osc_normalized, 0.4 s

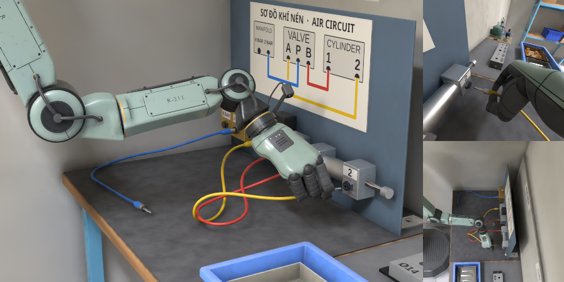R 667 -216 71, 43 -2 -90, -5 -100 0, 0, tips 23 41 129, 24 68 132, 8 54 76, -13 52 67. Base. Camera -61 -1203 556, 43 85 -29, 89 -46 -2

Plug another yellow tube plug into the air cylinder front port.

[0.082, 0.000, 0.001, 0.005, -0.013, 0.012, 0.99, 0.000, 0.000, 0.000, 0.000, 0.000, 0.000, 0.000, 0.000, 0.000, 0.000, 0.000, 0.000, 0.000, 0.000, 0.000]
